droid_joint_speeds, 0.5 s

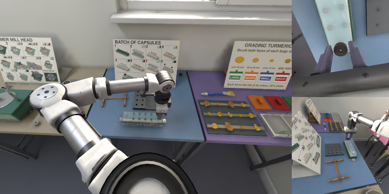R joints -58 94 92 132 89 86 14, 593 -49 72, 0 0 -100, 100 3 0, 34. Torso joints 618. Base. Camera 247 4 606, 65 3 -76, 5 -100 0

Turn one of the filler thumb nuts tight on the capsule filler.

[0.00, 0.02, 0.01, 0.00, -0.02, -0.02, -2.15, 0.69, -0.002, 0.000, 0.000, 0.000]
